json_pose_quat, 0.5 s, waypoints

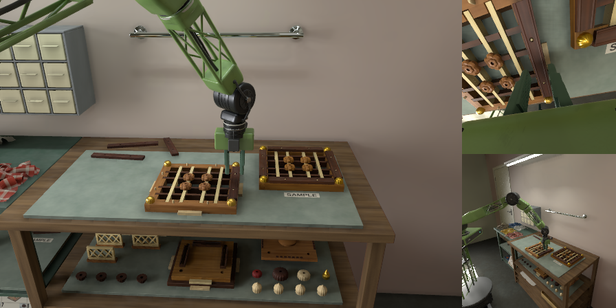R 1010 8 73, 0 1 -100, 66 -75 0, 32. Base. Camera 274 -727 625, 63 65 -42, 71 -70 -1
{"arm": {"position": [1.010, 0.008, 0.073], "rotation": [0.003, -0.935, -0.355, -0.003], "gripper": 0.032}, "base": [0.000, 0.000, 0.000]}

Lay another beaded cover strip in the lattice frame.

{"base": [0.008, -0.009, 0.117]}
